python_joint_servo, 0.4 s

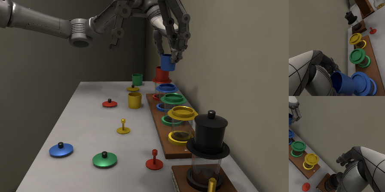R joints 82 55 -54 89 -106 76 -148, 684 -120 296, 0 0 -100, 94 34 0, 104, tips 9 -10 133, 25 112 135, 7 113 135, -11 113 131. L joints 54 49 -28 96 66 -78 -11, 747 268 203, 16 14 -98, -64 77 0, 47, tips 13 -18 134, 26 -81 135, 7 -81 135, -11 -46 60. Torso joints 679. Camera 704 -570 344, -4 95 -32, 100 5 2
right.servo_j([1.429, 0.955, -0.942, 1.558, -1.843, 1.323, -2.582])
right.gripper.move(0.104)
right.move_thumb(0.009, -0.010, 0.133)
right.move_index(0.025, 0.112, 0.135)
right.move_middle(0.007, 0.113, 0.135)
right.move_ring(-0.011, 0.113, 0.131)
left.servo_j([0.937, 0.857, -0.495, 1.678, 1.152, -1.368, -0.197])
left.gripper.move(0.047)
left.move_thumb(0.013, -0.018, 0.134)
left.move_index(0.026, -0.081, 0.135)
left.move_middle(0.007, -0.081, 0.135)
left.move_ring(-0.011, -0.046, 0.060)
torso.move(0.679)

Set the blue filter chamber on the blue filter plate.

right.servo_j([1.429, 0.956, -0.941, 1.559, -1.843, 1.322, -2.582])
left.servo_j([0.881, 0.807, -0.536, 1.696, 1.072, -1.311, -0.169])
left.gripper.move(0.032)
left.move_thumb(0.014, -0.031, 0.132)
left.move_index(0.025, -0.075, 0.134)
left.move_middle(0.007, -0.074, 0.134)
